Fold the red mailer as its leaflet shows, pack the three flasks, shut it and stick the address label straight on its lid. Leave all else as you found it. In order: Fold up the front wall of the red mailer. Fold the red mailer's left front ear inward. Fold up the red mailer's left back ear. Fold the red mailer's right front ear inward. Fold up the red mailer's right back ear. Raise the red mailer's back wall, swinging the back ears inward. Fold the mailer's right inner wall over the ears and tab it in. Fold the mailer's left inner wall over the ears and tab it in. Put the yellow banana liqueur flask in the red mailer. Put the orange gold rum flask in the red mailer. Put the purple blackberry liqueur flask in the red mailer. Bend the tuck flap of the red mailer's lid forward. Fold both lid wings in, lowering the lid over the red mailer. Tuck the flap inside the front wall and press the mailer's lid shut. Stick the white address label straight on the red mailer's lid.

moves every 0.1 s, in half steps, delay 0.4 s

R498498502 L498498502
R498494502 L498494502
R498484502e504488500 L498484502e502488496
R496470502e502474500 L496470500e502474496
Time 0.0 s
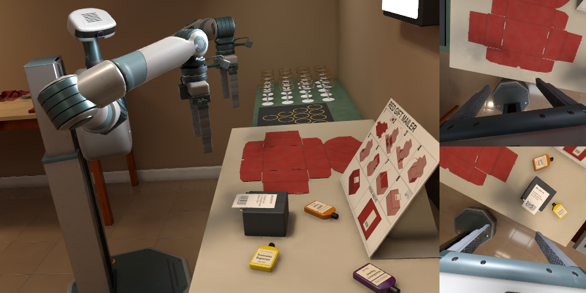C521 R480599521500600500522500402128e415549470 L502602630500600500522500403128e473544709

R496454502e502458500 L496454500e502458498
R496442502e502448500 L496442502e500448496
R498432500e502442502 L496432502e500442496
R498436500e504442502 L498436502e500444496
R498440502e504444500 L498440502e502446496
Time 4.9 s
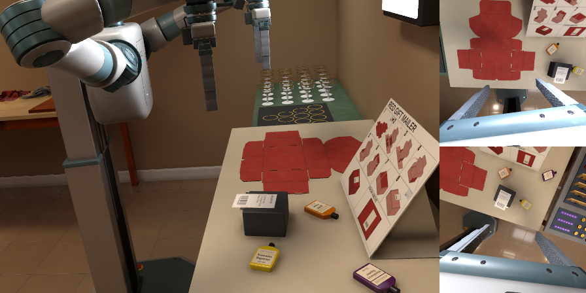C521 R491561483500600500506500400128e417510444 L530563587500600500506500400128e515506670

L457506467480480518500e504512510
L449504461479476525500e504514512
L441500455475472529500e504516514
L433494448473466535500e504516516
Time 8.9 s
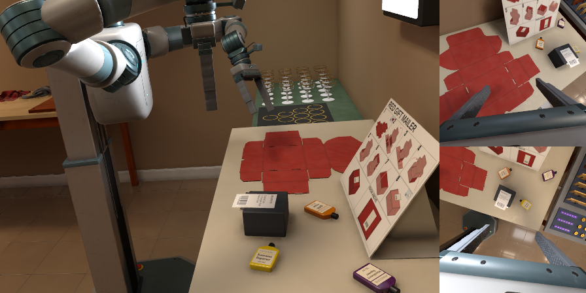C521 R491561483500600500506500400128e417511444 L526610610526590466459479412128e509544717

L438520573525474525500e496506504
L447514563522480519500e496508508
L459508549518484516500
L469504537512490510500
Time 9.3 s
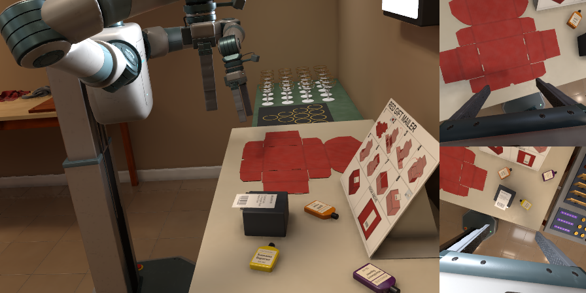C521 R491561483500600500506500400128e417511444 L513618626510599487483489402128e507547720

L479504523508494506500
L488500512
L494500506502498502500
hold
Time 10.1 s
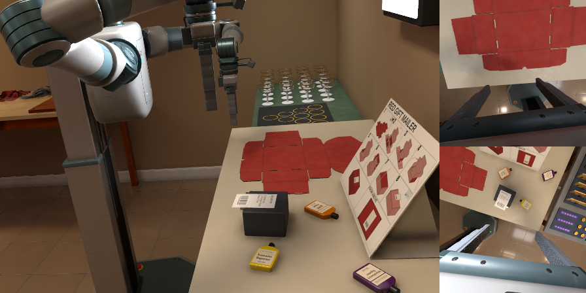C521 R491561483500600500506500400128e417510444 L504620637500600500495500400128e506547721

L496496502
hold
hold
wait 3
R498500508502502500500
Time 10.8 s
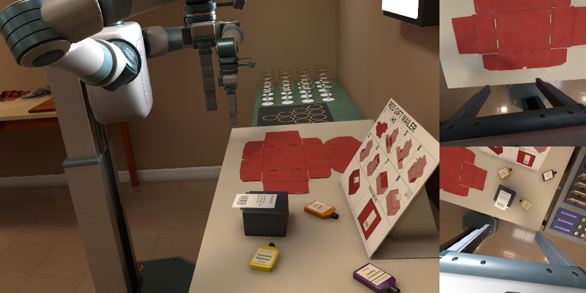C521 R491561483500600500506500400128e417510444 L504620637500600500495500400128e506547721

R500504516506504500500
R503508526512508500500
R503512536518512502500e506514496
R505516548526518501500e506514498
R509518562532522503500
R512516574538526505500
R514514586544532507500e516536490
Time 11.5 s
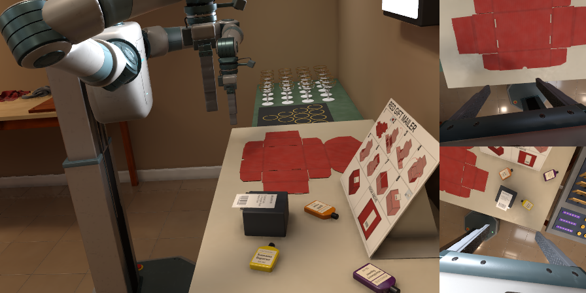C521 R491562486500600504503504400128e418512443 L504620637500600500495500400128e506547721

R518510596550536511500e516536490
R520502604554542515500
R525494611560546521500
R531482615565552528500
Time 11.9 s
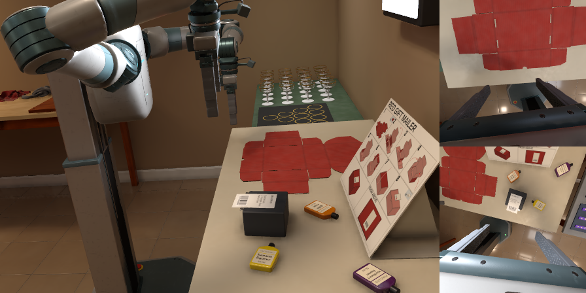C521 R493565496499597523490522403128e419516442 L504620637500600500495500400128e506547721

R539472617569556536500e530554489
R547460613573560544500e530562489
R557450607577562554500
R568440596580564564500
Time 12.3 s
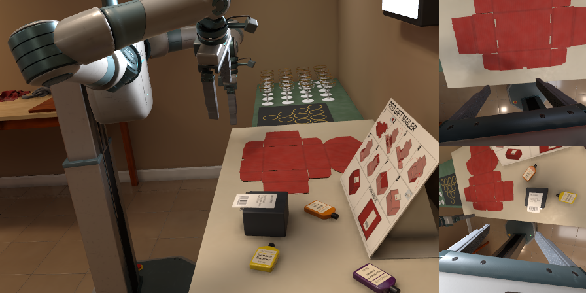C521 R497566513500586552464548420128e422522441 L504620637500600500495500400128e506547721

R582434584582566576500e540562495
R596434570584566586500e540568495
R611438551586564596500
R625452533588562604500
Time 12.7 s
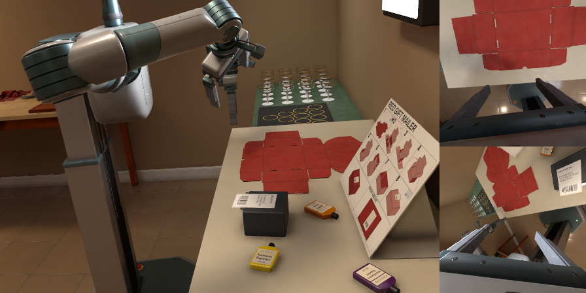C521 R505559531504558582429559462128e427531439 L504620637500600500495500400128e506547721

R636472515589560614500
R646500501589556622500e550566505
R650530490589554630500e554564511
R648554485587550630500e554560513
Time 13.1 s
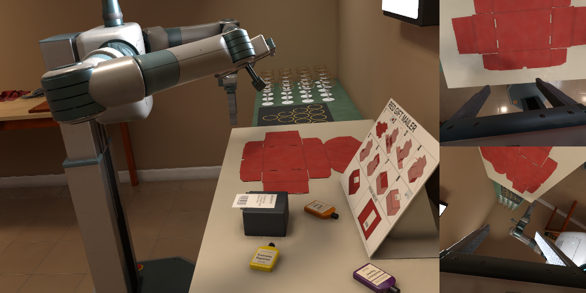C521 R521549542519520596403520515128e434542439 L504620637500600500495500400128e506547721

R636568483581548628500e556550517
R622574485575546620500e552538515
R608578485573546616500
R600588482573548616500
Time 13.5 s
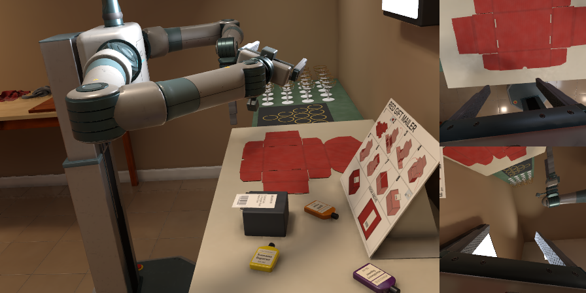C521 R546549542546494589426442534128e442552440 L504620637500600500495500400128e506547721

R595602476575550620500e560524521
R585616472577552622500e565514522
R568628478573554622500e569508524
R542636487569556620500e569504526
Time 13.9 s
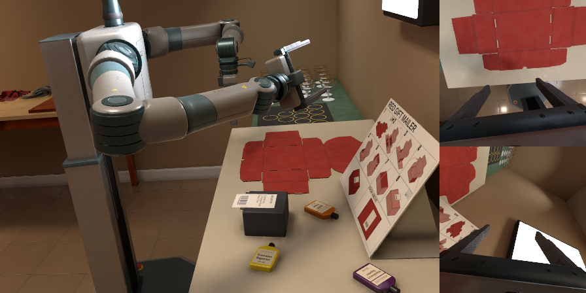C521 R566562539570499571490401508128e450558443 L504620637500600500495500400128e506547721

R514638500561556619500e571498528
R484634510553556617500e571494530
R460626517545554615500e569488530
R436614521537554611500e567486532
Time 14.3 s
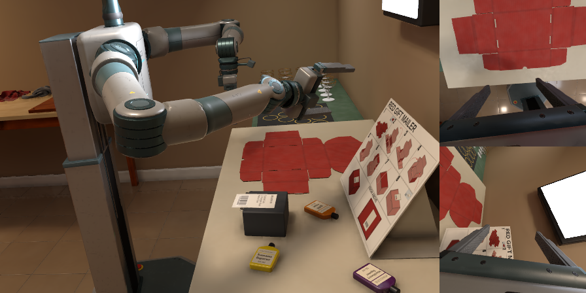C521 R580581534580526554551423461128e460560446 L504620637500600500495500400128e506547721

R421600524529552607500e565480532
R406582522520550602500e561478533
R406566514508548594500e563474535
R414552500498542584500e561478537
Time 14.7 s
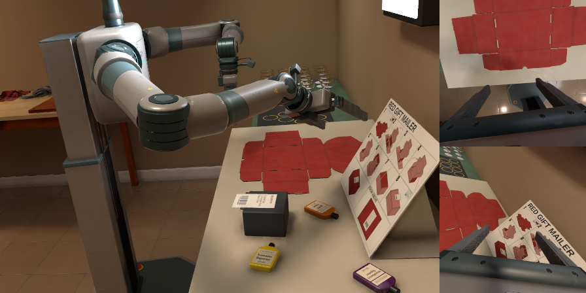C521 R577606536563565543563490423128e471558451 L504620637500600500495500400128e506547721

R426542488488536572500e557484537
R437532477481530562500e557484539
R445522473477528555500
R449514473477524549500
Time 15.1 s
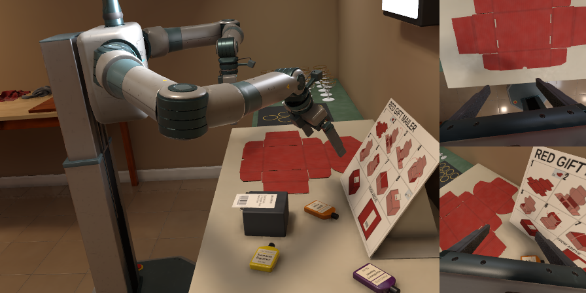C521 R563619538531588536534525409128e480554456 L504620637500600500495500400128e506547721

R453504475477522543500
R457498477477520537500
R459494479479518533500
R464490481481514528500
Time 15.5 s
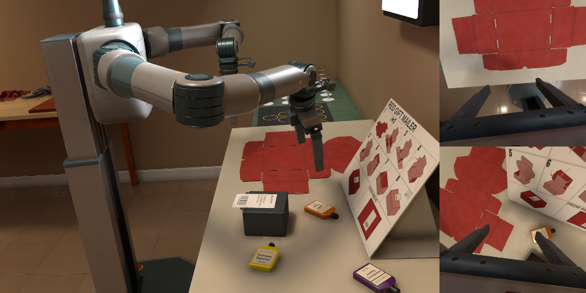C521 R554624535508597525512524404128e488552461 L504620637500600500495500400128e506548721

R470488483483512524500
R474488487485510522500
R478488491486508518500
R482488492488508514500
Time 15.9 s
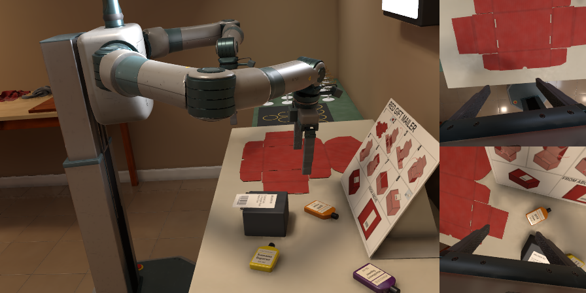C521 R547624531489599513497513401128e493550465 L504620637500600500495500400128e506547721

R486490494
R492492496494502504500
R494496498
hold
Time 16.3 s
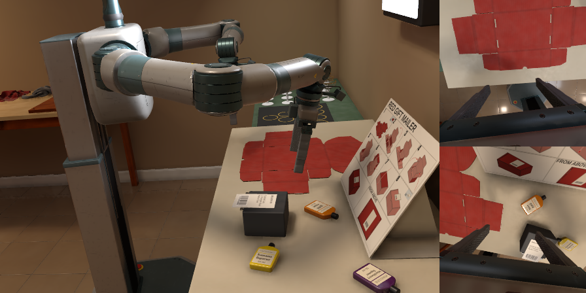C521 R544622528477597505490503401128e496549468 L504620637500600500495500400128e506547721

hold
hold
hold
R496496502
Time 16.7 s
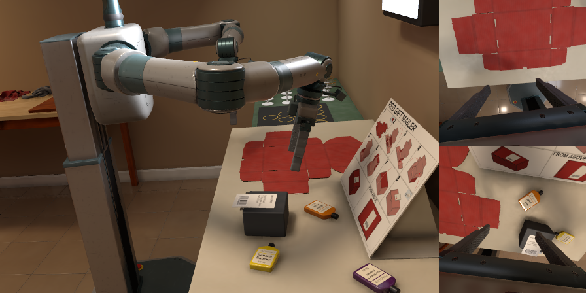C521 R542621528475597503489500401128e497549469 L504620637500600500495500400128e506547721

hold
hold
R498496502
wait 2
R503506544500500500460 L494510492500500500460
R508516586 L490520480500500500460
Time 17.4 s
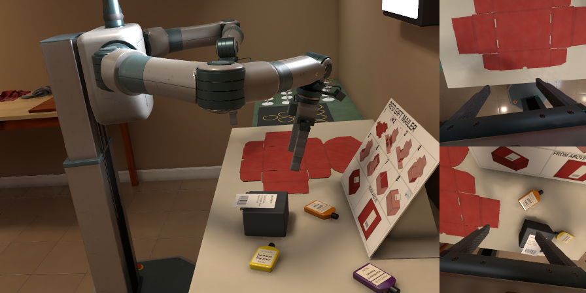C521 R542621528475597503489500401128e496549469 L504620637500600500495500400128e506547721

R513526622 L487528472500500500460
R515528634e572514588 L487530472500500500460
R515528636 L485530470498500500464
R513526634502502500500 L485530470
R513526634 L483532470
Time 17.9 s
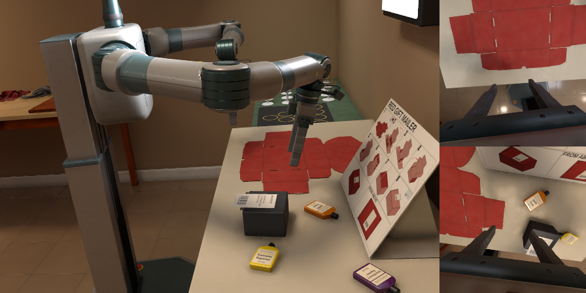C521 R543624538474597503489500401088e502550475 L503623634500600500495500400076e508550718

R513526634 L485532470
R515528634 L487534470
R513528634e551520617 L491536472
R513526634 L493536478
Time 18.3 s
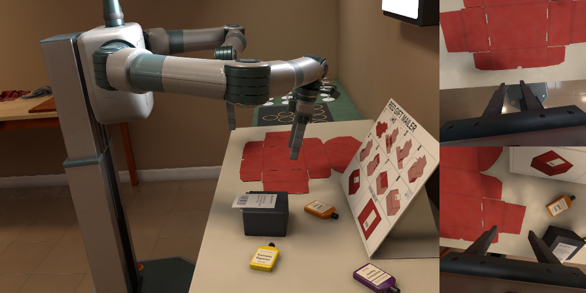C521 R546628560474596503488500401088e513553490 L501628629500600500495500400040e511554713

R513526634 L496536482
R515528634 L496536486
R513532630 L498536488
R511544610 L500536492
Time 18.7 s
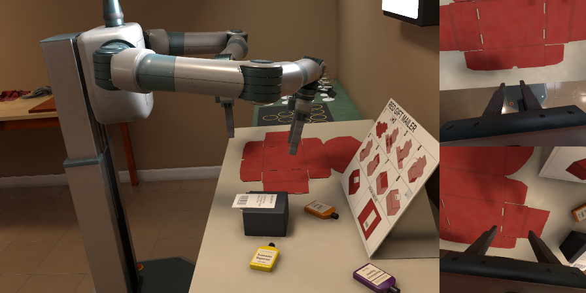C521 R549633582474596503488500401088e522557509 L500634625500600500495500400040e512559708

R508560584 L502536494
R503580550e500546564 L504534496
R501592524e495550544 L506534496
R500576506 L506536498
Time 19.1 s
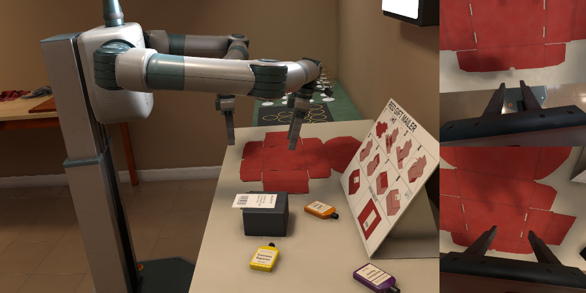C521 R552639604474596503488500401088e526561529 L499641623500600500495500400040e513564706

R498552500 L506536498
R496532498 L506536498
R492526500 L506532500
R494518500 L504522500
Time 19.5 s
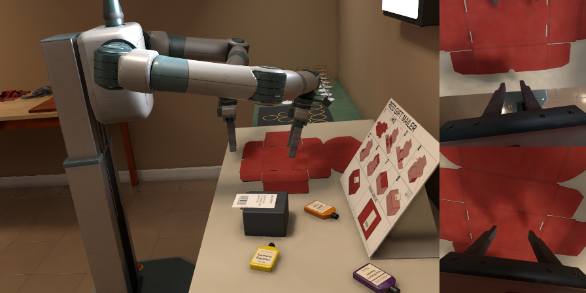C521 R553653610474596503488500401088e526569537 L501647622500600500495500400040e512568705

hold
hold
hold
hold
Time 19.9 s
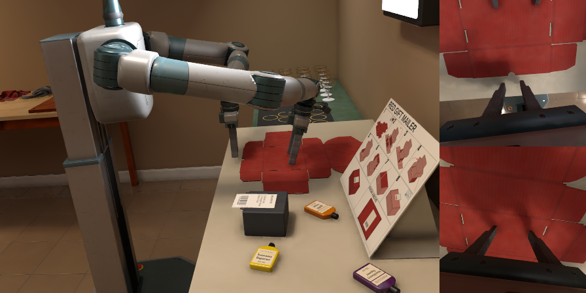C521 R552656610475597503488500401088e526571538 L502652622500600500495500400040e511571705

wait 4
L500498498
hold
hold
hold
R492518498 L504514500
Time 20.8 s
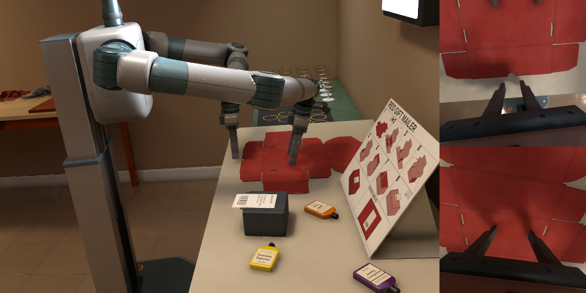C521 R552656610475597503488500401088e526571538 L502653622500600500495500400040e511572705

R490518498 L506528500
L504532500
L504522500
L510510498
L514504498e504492496
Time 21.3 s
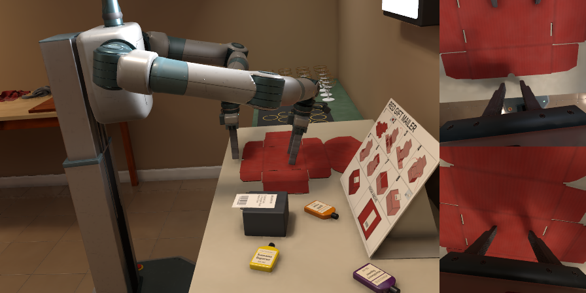C521 R552656610475597503488500401088e526571538 L502654622500600500495500400040e511573705

L516500498e504492496
L514500498
L512496500490500498500
L512492500480500498500
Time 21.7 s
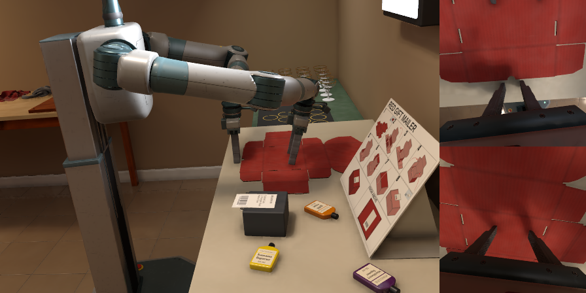C521 R552656610475597503488500401088e526571537 L503657622500600500495500400040e510574705

L512488498472500499500
L512488498472500499500
L514488500480506496500
L516492500488512496500
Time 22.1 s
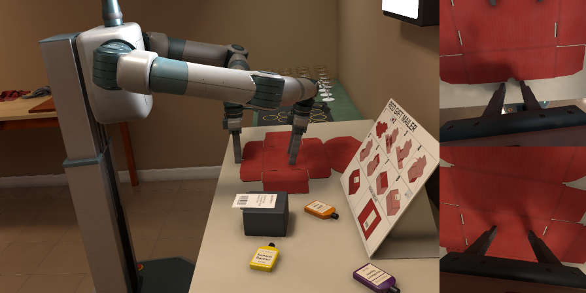C521 R552656610476597503488500401088e526571537 L504657622499600498495498400040e509574707

L514494502494518496500
L512494502500520496500
L512486500508512496500
L516476498516504492500
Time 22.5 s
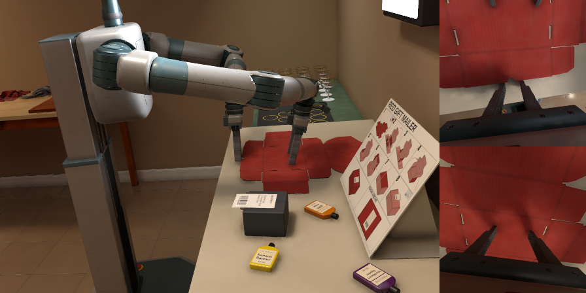C521 R552656610476597503488500401088e526571537 L504656622497599484492484402040e505574716

L522464495522496485500
L528454493522494479500e539456443
L542444491517492470500
L556436489509492464500
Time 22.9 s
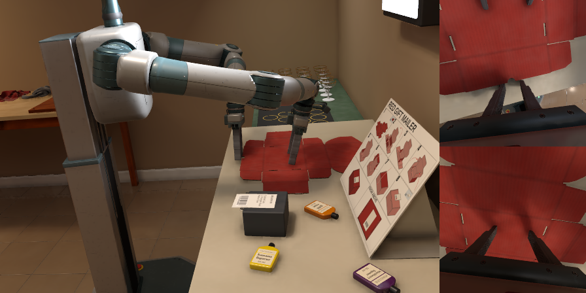C521 R553656610476597503488500401088e526571537 L505655622496599485484485403040e507572714

L578442486503494466500
L596452486499498474500
L610474485500498484500
L614496487e508482488
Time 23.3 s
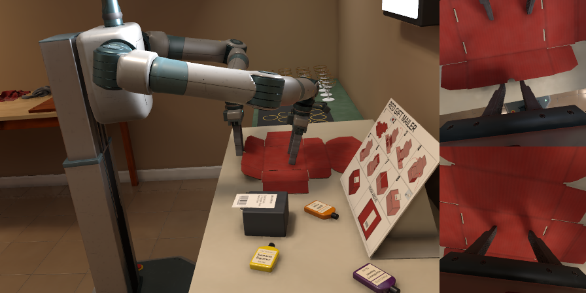C521 R553656610476597503488500401088e526571537 L508648622506600497486498401040e512565706

L608528487500498490500e506504486
L598554488498500490500
L574580490498500498500
L550590495500500506500
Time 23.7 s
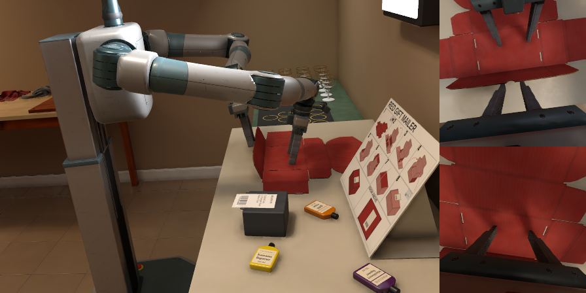C521 R553656610476597503488500401088e526571537 L523641620519598498488500401040e514561704

L524570497502500510500
L516554500
L510546502
L508542502
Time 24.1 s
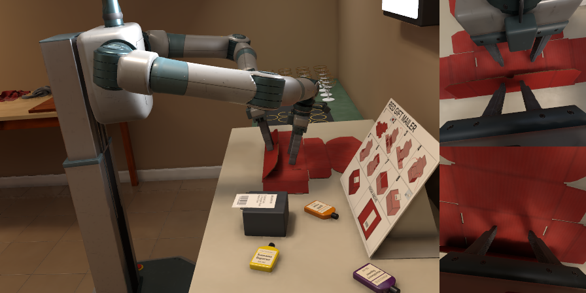C521 R553656610476597503488500401088e526571537 L538648618521598497488500401040e514564701

L506536502
L496514502
L478480505500500498500e500484508
L452444507e500464516
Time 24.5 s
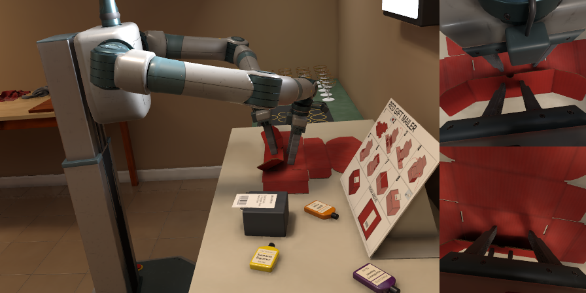C521 R552656610476597503488500401088e525571538 L539652617519598497488500401040e514567700

L408432512502500508500e500456520
L380438521502500520500
L395472556501500524500
L428506594495500522500
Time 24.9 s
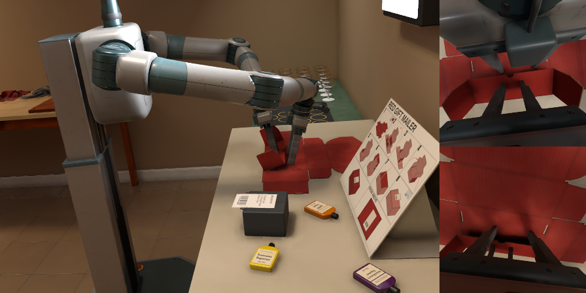C521 R552656610474597503488500401088e526571538 L539651618520598497488500401040e514564701

L457530623492500518500
L469542635490500516460
L475552633490502516500e409514630
L483556624490500514500e411514612
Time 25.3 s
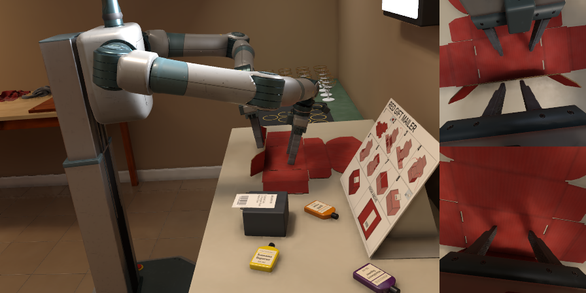C521 R552656610474597503488500401088e526571538 L523643623511599498488499401040e511561710

L490542588e436508576
L493524548496500506500
hold
hold
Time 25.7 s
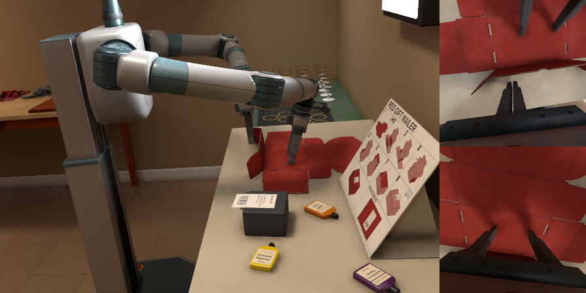C521 R552656610474597503488500401088e526571537 L518650644502600492488492401000e497564732

L500500498
hold
hold
hold
